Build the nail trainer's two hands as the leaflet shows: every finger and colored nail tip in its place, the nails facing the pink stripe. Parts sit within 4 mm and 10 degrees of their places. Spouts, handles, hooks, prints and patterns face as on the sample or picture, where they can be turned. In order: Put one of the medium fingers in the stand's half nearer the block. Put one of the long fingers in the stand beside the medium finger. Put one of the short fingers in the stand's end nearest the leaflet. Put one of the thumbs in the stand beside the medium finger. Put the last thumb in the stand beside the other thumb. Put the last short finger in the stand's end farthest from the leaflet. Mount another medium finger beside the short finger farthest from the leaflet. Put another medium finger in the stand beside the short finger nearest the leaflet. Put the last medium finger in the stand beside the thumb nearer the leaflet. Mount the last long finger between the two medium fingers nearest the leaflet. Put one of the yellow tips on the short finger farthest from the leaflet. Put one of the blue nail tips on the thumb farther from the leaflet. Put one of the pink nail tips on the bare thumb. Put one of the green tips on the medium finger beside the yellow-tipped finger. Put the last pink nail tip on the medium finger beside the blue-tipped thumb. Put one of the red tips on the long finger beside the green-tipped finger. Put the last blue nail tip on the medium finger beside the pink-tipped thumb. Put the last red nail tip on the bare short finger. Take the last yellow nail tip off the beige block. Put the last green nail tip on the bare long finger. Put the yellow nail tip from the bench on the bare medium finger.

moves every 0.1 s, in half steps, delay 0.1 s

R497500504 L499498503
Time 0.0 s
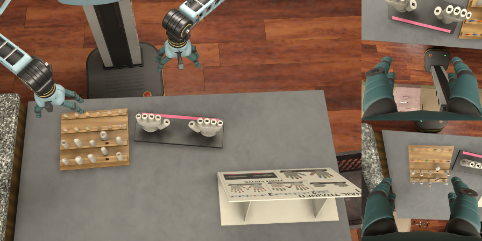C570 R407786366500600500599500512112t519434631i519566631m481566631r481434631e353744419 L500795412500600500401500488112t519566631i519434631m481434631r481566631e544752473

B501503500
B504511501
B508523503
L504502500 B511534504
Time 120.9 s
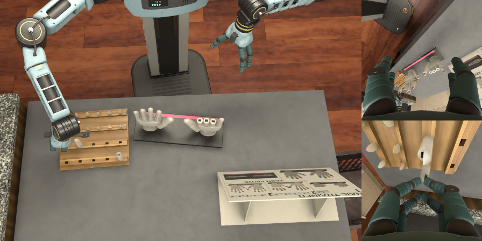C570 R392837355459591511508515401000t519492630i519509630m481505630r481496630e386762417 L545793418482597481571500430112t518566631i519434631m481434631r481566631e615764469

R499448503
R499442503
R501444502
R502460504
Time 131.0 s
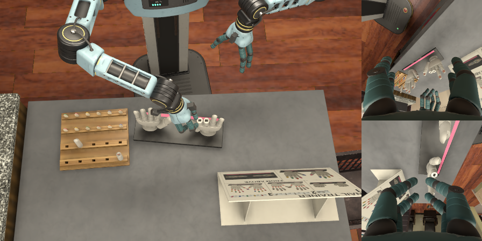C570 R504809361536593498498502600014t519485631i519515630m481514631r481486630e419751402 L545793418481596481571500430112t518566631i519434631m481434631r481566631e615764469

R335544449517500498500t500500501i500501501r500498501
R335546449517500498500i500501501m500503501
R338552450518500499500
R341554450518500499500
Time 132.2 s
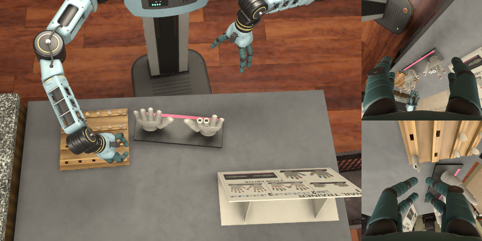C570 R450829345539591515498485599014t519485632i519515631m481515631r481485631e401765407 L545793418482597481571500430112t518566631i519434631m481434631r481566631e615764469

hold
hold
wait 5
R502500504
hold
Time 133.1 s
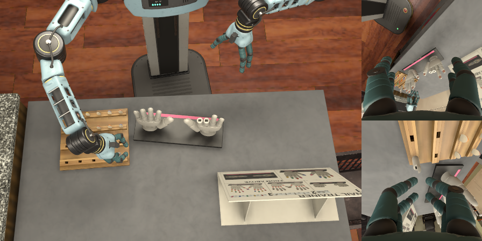C570 R450829345539591515498484599014t519485632i519515631m481515631r481485631e401766407 L545793418482597481571500430112t518566631i519434631m481434631r481566631e615764469

hold
R501498502
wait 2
R499504503500492500500
R500512504497488499500
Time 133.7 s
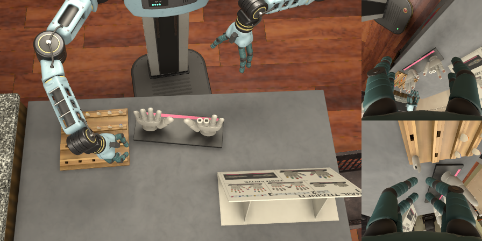C570 R451829345539591515498484599014t519485632i519515631m481515631r481485631e402766407 L545793418482597481571500430112t518566631i519434631m481434631r481566631e615764469

R502526504497488499500
R502536504
R501538502500496500500
R499534503t500506500i500495500m500494500r500505500
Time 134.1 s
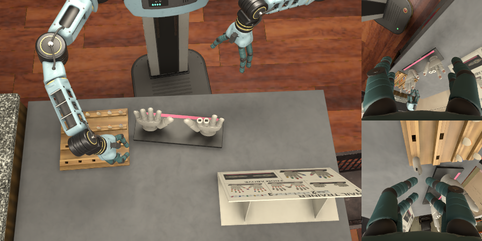C570 R451834345538591516493485599014t519485632i519515631m481515631r481485631e403768406 L545793418482597481571500430112t518566631i519434631m481434631r481566631e615764469

R499522503
R499512503t500506500m500494500r500505500
R499504503t500506500i500495500m500494500r500505500
Rt500501500i500500501m500494500r500505500
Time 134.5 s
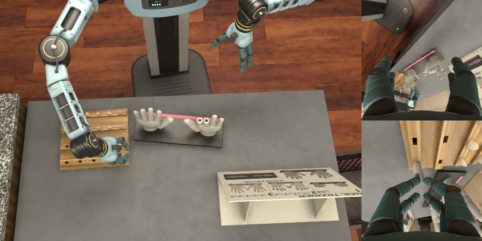C570 R451837345538591517492485599005t519490632i519512631m481510631r481489631e404769406 L545793418482597481571500430112t518566631i519434631m481434631r481566631e615764469

Ri500500499r500505500
Rt500507497i500490496m500492496r500508497
Rt500519490i500474485m500477485r500523486
R501498502t500528483i500462474m500465472r500535473
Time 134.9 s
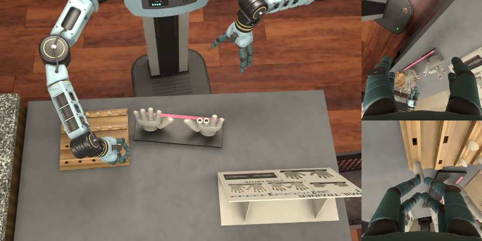C570 R451838345538591517492485599002t519492631i519511631m481505631r481493631e404770406 L545793418482597481571500430112t518566631i519434631m481434631r481566631e615764469

R499490503t500529480i500459468m500463468r500537468
R499478503t500527481m500464469
R499460503t500527482r500536470
R499448503
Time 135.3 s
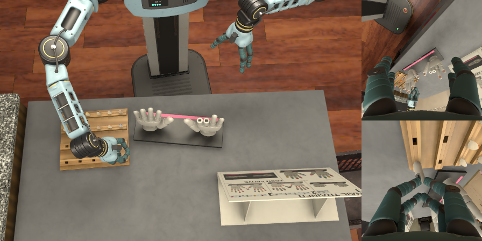C570 R451836345538591517492485599000t519495630i519510631m481504630r481495630e403768406 L545793418482597481571500430112t518566631i519434631m481434631r481566631e615764469

R499442503
R499446503
R499462503
hold
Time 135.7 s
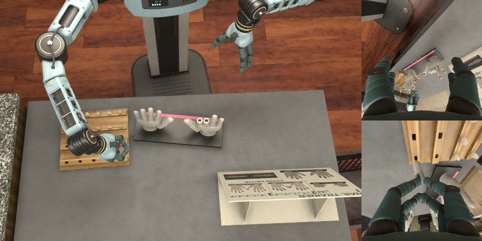C570 R451827345538591517492485599000t519495630i519510631m481504630r481495630e402765406 L545793418482597481571500430112t518566631i519434631m481434631r481566631e615764469

hold
hold
hold
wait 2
R509480509498496501500
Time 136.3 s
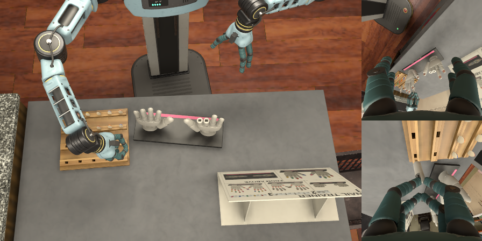C570 R451826345538591517492485599000t519495630i519510631m481504630r481495630e402765406 L545793418482597481571500430112t518566631i519434631m481434631r481566631e615764469

R519462514494488501500e502474499
R536448524485470501500
R547448531477452504500
R552456537472440504500
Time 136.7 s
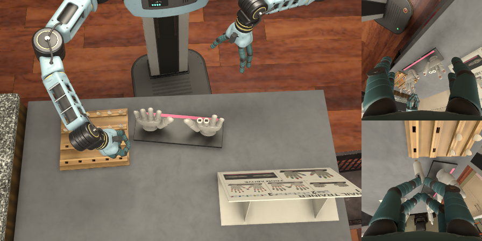C570 R455820347535592516479491597000t519495630i519510631m481504630r481495630e401760407 L545793418482597481571500430112t518566631i519434631m481434631r481566631e615764469

R552466537471434505500
R550472537472432506500
R547478536472432506500
R546480534474430507500
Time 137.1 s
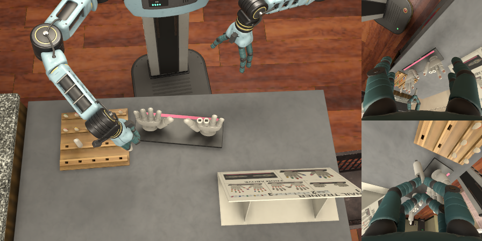C570 R463815353526596512445505584000t519495630i519510631m481504630r481495630e402757407 L545793418482597481571500430112t518566631i519434631m481434631r481566631e615764469

R546482534477430508500
R546482534480430509500
R545484532480430509500
R545486532482428510500
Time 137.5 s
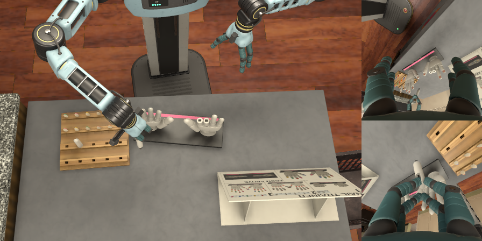C570 R471812358517598508417510555000t519495630i519510631m481504630r481495630e405754406 L545793418482597481571500430112t518566631i519434631m481434631r481566631e615764469

R544486531482428510500t500526483i500459467
R544488531483428511500
R543488529486428512500e541480491
R543488529487428514500
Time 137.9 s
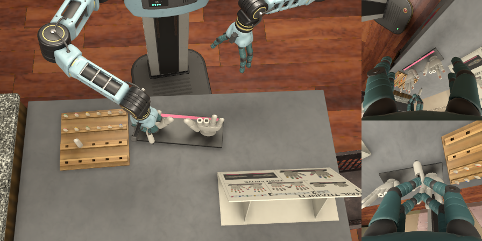C570 R478810362508600504402508517000t519494630i519510631m481504630r481495630e411752404 L545793418482597481571500430112t518566631i519434631m481434631r481566631e615764469

R544488526489428513500
R544488526490428515500
R543488524493428515500
R542488523493428517500
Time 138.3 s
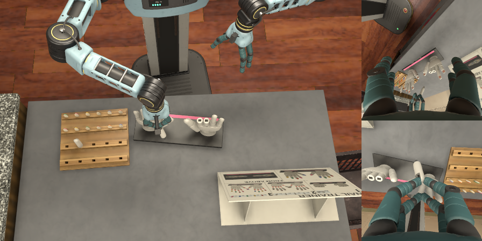C570 R485809366499600500403499477000t519494630i519510631m481504630r481495630e418750403 L545793418482597481571500430112t518566631i519434631m481434631r481566631e615764469

R544490522495428516500
R546490521496428518500
R546490521499428519500
R547490520501430518500
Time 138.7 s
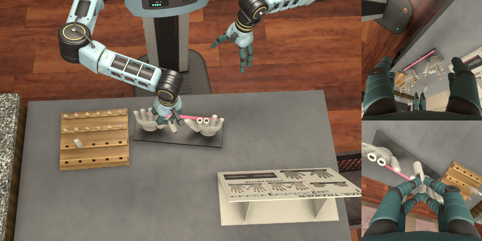C570 R492807369490599496420489440000t519494630i519510631m481504630r481495630e428748402 L545793418482597481571500430112t518566631i519434631m481434631r481566631e615764469

R546490518502430520500
R548492517504430520500
R551494518504430520500
R559496520507432521500
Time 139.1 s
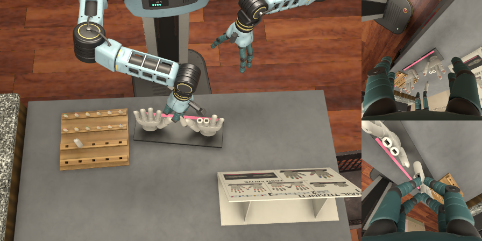C570 R500806371481598492451483414000t519494630i519510631m481504630r481495630e439748402 L545793418482597481571500430112t518566631i519434631m481434631r481566631e615764469

R564500522506438519500
R559508520504452516500
R546516518503470510500
R527518512
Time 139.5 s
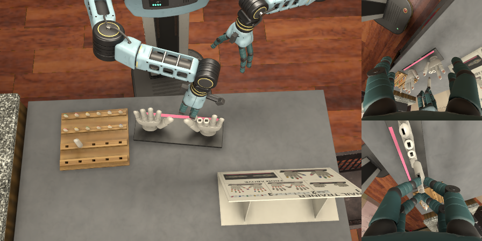C570 R510807374474596489480483404000t519494630i519510631m481504630r481495630e451749404 L545793418481596481571500430112t518566631i519434631m481434631r481566631e615764469

R513516507
hold
R499506503
hold
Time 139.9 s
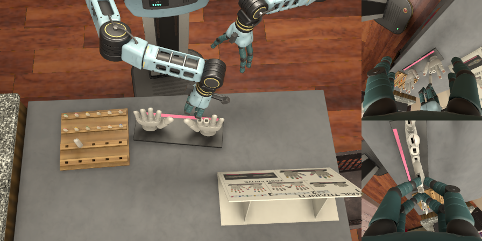C570 R512809374474596489482483403000t519494630i519510631m481504630r481495630e454750405 L545793418481597481571500430112t518566631i519434631m481434631r481566631e615764469

hold
hold
hold
Rt500525484i500459466
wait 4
R496498500
hold
hold
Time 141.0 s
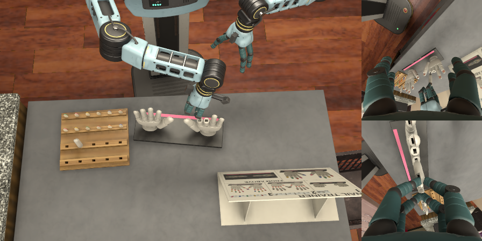C570 R512809374474596488482483403000t519494630i519510631m481504630r481495630e453750405 L545793418481596481571500430112t518566631i519434631m481434631r481566631e615764469

hold
R496502502
R496508500501498497500
R496512500
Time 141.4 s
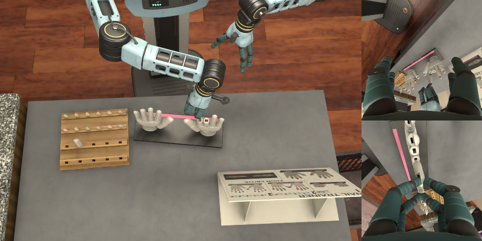C570 R512810374474596488482484403000t519494630i519510631m481504630r481495630e453751405 L545793418481596481571500430112t518566631i519434631m481434631r481566631e615764469

R497514499
R498514501
R501514502
hold
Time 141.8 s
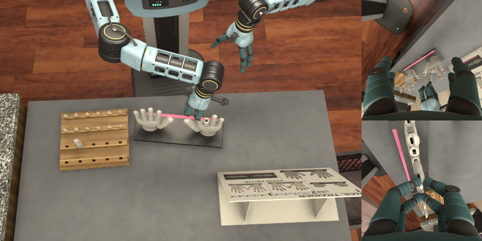C570 R512812374475596489482484403000t519494630i519510631m481504630r481495630e453752404 L545793418481596481571500430112t518566631i519434631m481434631r481566631e615764469

R499508503
hold
hold
hold
